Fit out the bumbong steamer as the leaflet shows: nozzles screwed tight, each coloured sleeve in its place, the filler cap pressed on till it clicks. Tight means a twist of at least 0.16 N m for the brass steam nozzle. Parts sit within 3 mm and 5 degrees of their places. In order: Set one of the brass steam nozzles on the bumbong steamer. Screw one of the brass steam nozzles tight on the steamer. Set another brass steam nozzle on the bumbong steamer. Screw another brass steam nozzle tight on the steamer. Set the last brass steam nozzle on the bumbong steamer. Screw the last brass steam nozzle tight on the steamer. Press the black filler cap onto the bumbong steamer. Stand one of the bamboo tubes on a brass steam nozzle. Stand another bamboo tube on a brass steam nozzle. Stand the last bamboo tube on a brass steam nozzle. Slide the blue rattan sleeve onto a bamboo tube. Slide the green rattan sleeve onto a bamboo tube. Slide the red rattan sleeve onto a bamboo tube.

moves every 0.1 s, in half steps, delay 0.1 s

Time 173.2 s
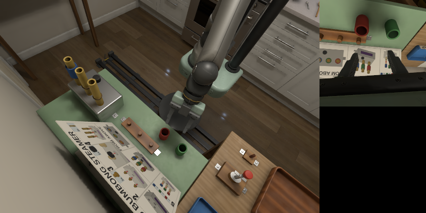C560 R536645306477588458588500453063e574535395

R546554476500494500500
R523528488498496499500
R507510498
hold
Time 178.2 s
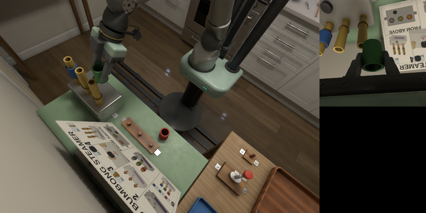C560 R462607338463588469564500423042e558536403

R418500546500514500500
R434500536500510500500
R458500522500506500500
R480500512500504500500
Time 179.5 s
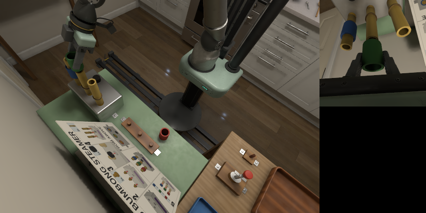C560 R441611350459587473555500416042e546540401

R500520500
R502512501
R500504500
hold
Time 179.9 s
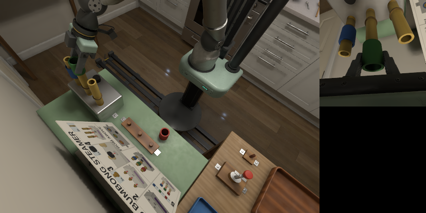C560 R441616349459587473555500416042e545541400

hold
hold
R500504500
R500512500
R500530500
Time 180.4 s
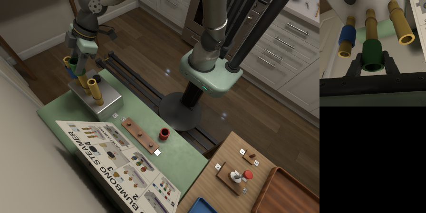C560 R441617349459587473555500416042e545541400

R500546500
R500554500
R500558500
R500558500
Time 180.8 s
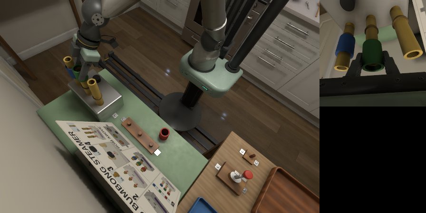C560 R441626349459587473555500416042e543542399

R500552500
R500534500
R500516500
R502506501
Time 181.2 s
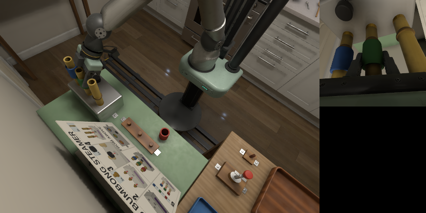C560 R441636349459587473555500416042e539545398

hold
hold
R500500500500500500500
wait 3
R500500500500500500513
hold
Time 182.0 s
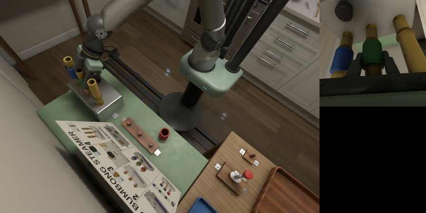C560 R441636349458587473555500416042e539544398

hold
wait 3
R503494503
R509484505501500498500
R518464513
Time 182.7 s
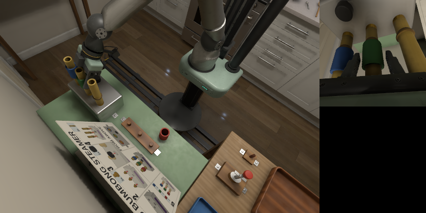C560 R441635350458587473555500416055e541544399

R524448515
R521444512
R513448506
R514450499500498500500
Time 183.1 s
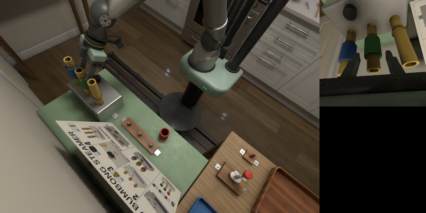C560 R446624352459587473554500416055e548540402

R525450492
R549466478501494498500
R575486466501490498508
R595498457500488500500
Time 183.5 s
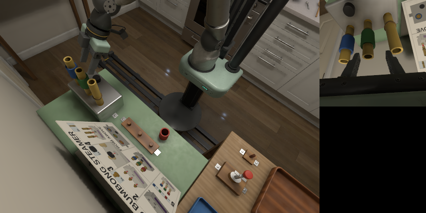C560 R452616350460587473557500418055e553537404

R608500452500488500500
R613504451501488498500
R615512450501486498500
R613536448501486498500
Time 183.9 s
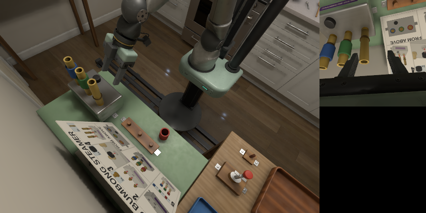C560 R475616340462587469564501423063e566533408

R613562451501486498500
R613582451501486498500
R613594451500486497500
R613600448500486497500
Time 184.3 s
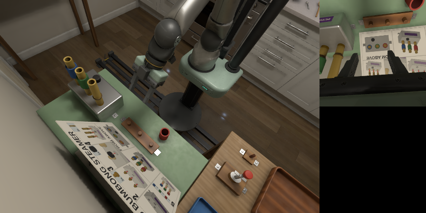C560 R503631328467588466573501431063e572532407

R611598451501486498500
R597592458500488500500
R578582466500492500500
R552556478501494498500
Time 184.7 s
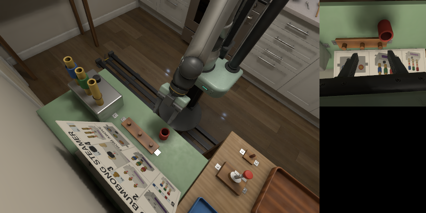C560 R525652318470588463579501438063e572535393

R526528490
R508510499
hold
hold
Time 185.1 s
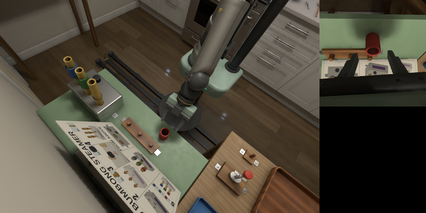C560 R531657316472589463580501440063e573536390

hold
R497506497
R494516492
R489534485
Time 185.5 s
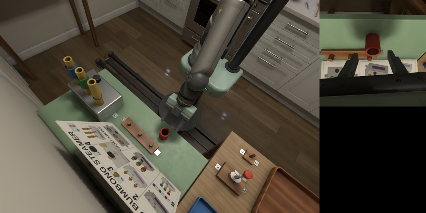C560 R530659315472589463580500440063e573537388

R485548480
R484552476498500499500
R484550479
R487536484
